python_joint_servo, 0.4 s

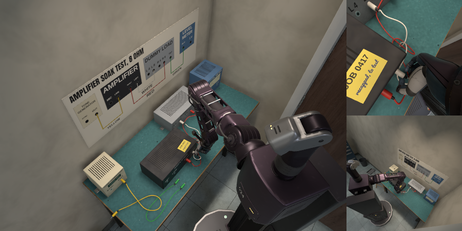R joints 26 83 -123 110 -14 -40 -99, 91 -422 60, 59 9 -80, -68 -47 -56, 12, tips 14 22 91, 14 58 92, 5 36 60, -8 34 52, -18 33 47. Torso joints 870. Base. Camera 423 173 1234, -20 -59 -78, -94 34 -2
arm.servo_j([0.453, 1.455, -2.142, 1.923, -0.252, -0.695, -1.730])
arm.gripper.move(0.012)
arm.move_thumb(0.014, 0.022, 0.091)
arm.move_index(0.014, 0.058, 0.092)
arm.move_middle(0.005, 0.036, 0.060)
arm.move_ring(-0.008, 0.034, 0.052)
arm.move_little(-0.018, 0.033, 0.047)
torso.move(0.870)
base.move(0.000, 0.000, 0.000)

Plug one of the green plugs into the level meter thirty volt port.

arm.servo_j([0.536, 1.562, -2.061, 2.211, 0.120, -0.904, -1.904])
arm.move_thumb(0.013, 0.021, 0.091)
arm.move_index(0.014, 0.057, 0.092)
arm.move_middle(0.005, 0.036, 0.062)
arm.move_ring(-0.008, 0.034, 0.054)
arm.move_little(-0.018, 0.033, 0.048)
